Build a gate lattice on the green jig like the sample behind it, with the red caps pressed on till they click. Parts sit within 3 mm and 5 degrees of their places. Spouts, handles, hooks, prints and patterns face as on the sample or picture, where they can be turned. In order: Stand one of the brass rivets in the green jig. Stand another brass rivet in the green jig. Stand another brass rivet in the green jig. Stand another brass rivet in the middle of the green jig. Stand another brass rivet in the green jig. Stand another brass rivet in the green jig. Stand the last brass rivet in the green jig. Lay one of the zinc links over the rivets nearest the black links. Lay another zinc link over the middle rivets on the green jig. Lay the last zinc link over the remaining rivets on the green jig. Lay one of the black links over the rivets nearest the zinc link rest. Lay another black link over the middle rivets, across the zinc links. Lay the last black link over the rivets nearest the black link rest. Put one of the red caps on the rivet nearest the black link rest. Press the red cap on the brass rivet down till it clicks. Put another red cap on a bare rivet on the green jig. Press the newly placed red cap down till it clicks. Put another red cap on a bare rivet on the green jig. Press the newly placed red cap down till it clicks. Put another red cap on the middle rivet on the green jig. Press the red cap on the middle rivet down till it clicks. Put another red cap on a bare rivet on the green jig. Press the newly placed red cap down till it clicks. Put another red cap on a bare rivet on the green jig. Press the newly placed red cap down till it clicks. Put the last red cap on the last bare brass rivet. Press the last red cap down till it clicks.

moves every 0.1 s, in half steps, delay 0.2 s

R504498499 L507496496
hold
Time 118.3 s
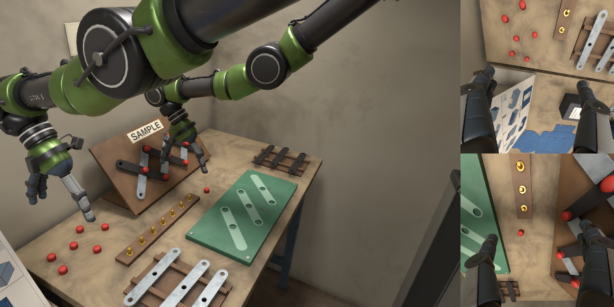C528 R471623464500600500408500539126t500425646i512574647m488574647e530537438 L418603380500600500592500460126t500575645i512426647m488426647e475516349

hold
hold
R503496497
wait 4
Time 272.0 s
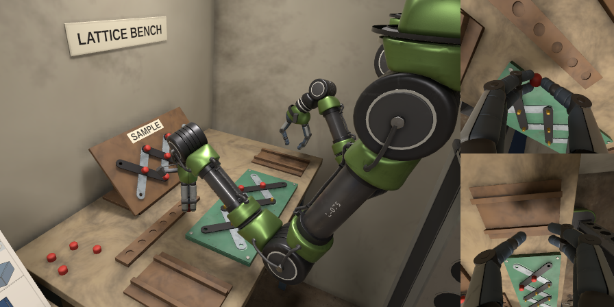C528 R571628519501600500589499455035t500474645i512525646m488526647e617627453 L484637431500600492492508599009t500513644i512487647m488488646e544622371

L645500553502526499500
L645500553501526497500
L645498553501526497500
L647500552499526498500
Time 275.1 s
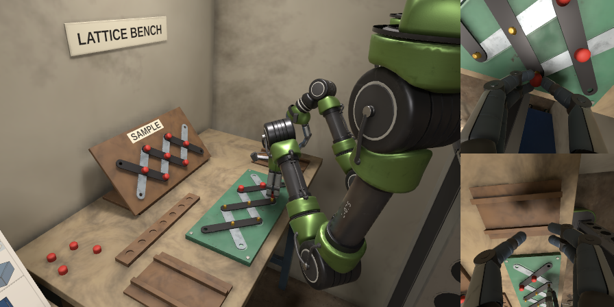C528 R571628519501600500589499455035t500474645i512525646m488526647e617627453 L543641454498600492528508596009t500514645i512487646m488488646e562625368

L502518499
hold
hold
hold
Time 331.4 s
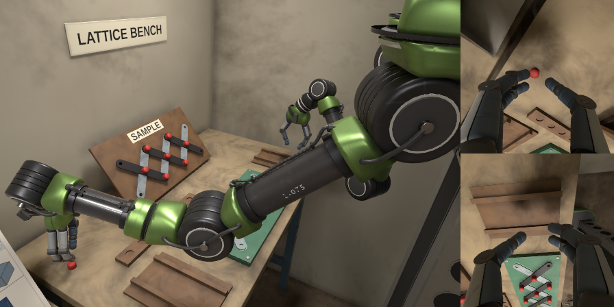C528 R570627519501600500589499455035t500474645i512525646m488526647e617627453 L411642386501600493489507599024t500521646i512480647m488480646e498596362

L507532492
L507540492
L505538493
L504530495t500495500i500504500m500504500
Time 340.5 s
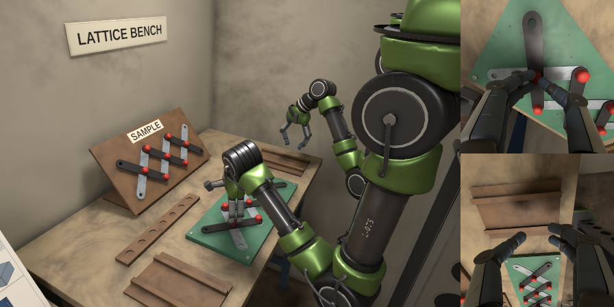C528 R571627519501600500589499455035t500474645i512525646m488526647e617627453 L511642423500600497485503599004t500510645i512488647m488489647e567627353

L501536497t500499500i500505499m500504499
Lt500496499i500506498m500505498
Lm500505499
hold
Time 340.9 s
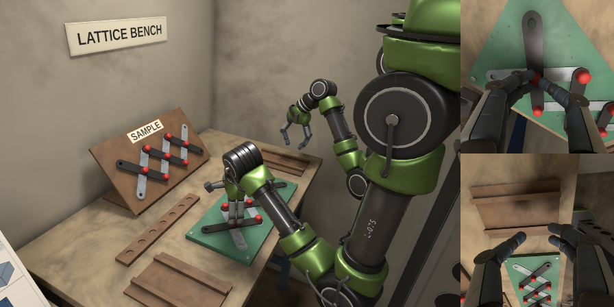C528 R571627519500600500589500455035t500474645i512525646m488526647e617627453 L511643423500600497485503599005t500510644i512488646m488488646e567627353

Li500506499
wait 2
L503528496
L502520495
L501504493
L496484488499498498500t500497500i500505499m500505499
L489466474499490498500t500499500i500502500m500502500
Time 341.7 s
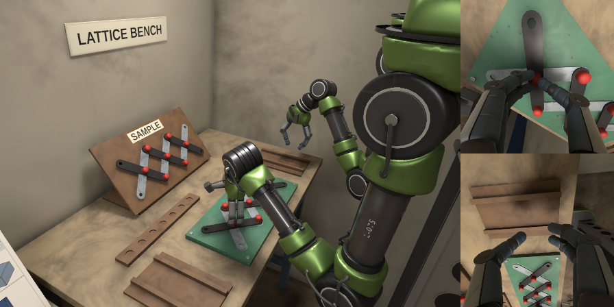C528 R571628519501600500589499455035t500474645i512525646m488526647e617627453 L511643423500600497485503599005t500510644i512488646m488489646e567627353

L477448456500482500500t500500499i500498500m500499500
L464438431501474502500t500502499i500496500m500497500
L452440412503466501500t500509501i500491500m500491500
L444446398503460501500t500509501
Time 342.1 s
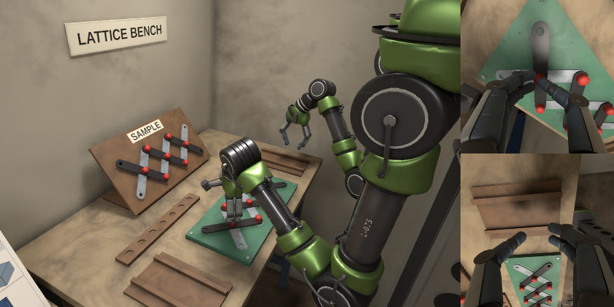C528 R570627519501600500589499455035t500474645i512525646m488526647e617627453 L508637418501600497478503597005t500510644i512488646m488489646e566627354

L438450390503456501500t500508501m500494500
L436450387500454500500t500504501
L435450385500454500500
L441454391500456500500m500499500
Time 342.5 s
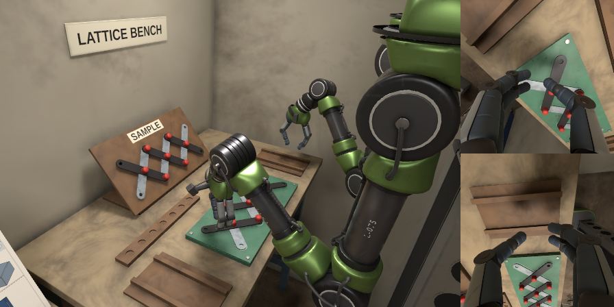C528 R570627519501600500589499455035t500474645i512525646m488526647e617627453 L498629402501600499457501590022t500520645i512481646m488481646e564627354

L445458400501460502500t500501500
L458466420499468503500
L469476442498478501500
L482486466498486501500
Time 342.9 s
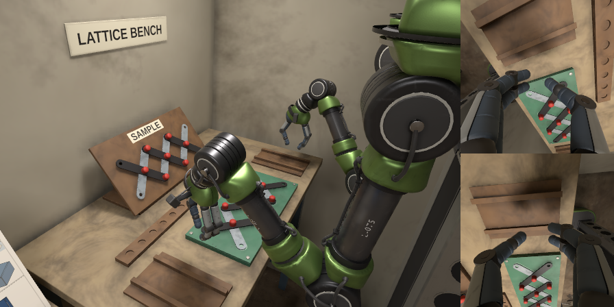C528 R570627519501600500589499455035t500474645i512525646m488526647e617627453 L490622386501600500438501578024t500521645i512481646m488480646e559626355

L491492482
hold
hold
hold
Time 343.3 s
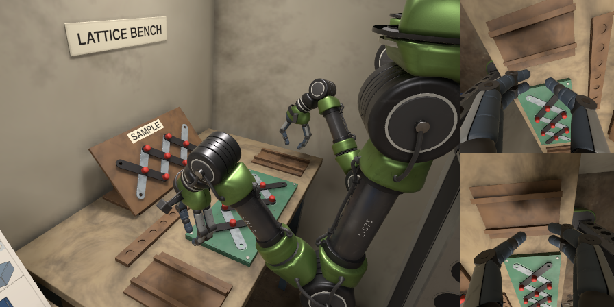C528 R570627519501600500589499455035t500474645i512525646m488526647e617627453 L487620382501600500433501574024t500521645i512481646m488480646e557626355

hold
hold
hold
hold
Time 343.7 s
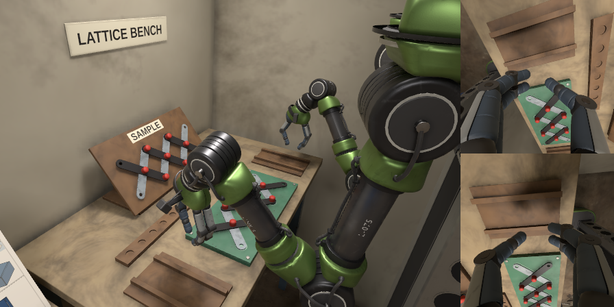C528 R570627519501600500589499455035t500474645i512525646m488526647e617627453 L487620382501600500433501574024t500521645i512481646m488480646e557626355

hold
hold
hold
hold
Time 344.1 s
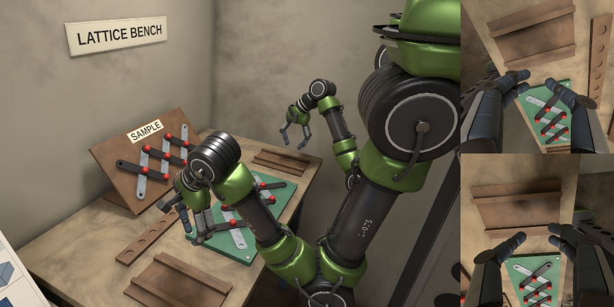C528 R570627519501600500589499455035t500474645i512525646m488526647e617627453 L487620382501600500433501574024t500521645i512481646m488480646e557626355

done
